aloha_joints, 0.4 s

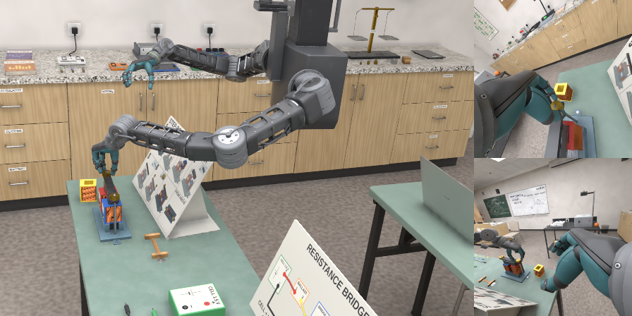R joints 13 62 -1 106 -76 53 -172, 543 -304 347, 6 72 -69, 95 17 25, 69, tips 15 5 124, 21 88 126, 4 89 125, -12 89 122. L joints 65 23 -69 64 77 -52 -20, 679 62 161, 2 -3 -100, -60 80 -4, 25, tips 25 -26 124, 23 -69 126, 4 -64 125, -10 -42 56. Torso joints 413. Base. Camera 690 1808 1024, -23 -88 -42, -97 22 8
[1.138, 0.403, -1.196, 1.124, 1.349, -0.914, -0.354, 0.26, 0.025, -0.026, 0.124, 0.023, -0.069, 0.126, 0.004, -0.064, 0.125, -0.010, -0.042, 0.056, 0.229, 1.078, -0.022, 1.847, -1.332, 0.925, -2.996, 0.71, 0.015, 0.005, 0.124, 0.021, 0.088, 0.126, 0.004, 0.089, 0.125, -0.012, 0.089, 0.122, 0.413, 0.000, 0.000, 0.000]

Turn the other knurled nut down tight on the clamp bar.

[1.138, 0.402, -1.196, 1.125, 1.350, -0.919, -0.353, 0.40, 0.017, -0.020, 0.124, 0.024, -0.073, 0.125, 0.007, -0.074, 0.125, -0.010, -0.040, 0.065, 0.229, 1.078, -0.021, 1.847, -1.332, 0.925, -2.996, 0.71, 0.015, 0.005, 0.124, 0.021, 0.088, 0.126, 0.004, 0.089, 0.125, -0.012, 0.089, 0.122, 0.413, 0.000, 0.000, 0.000]
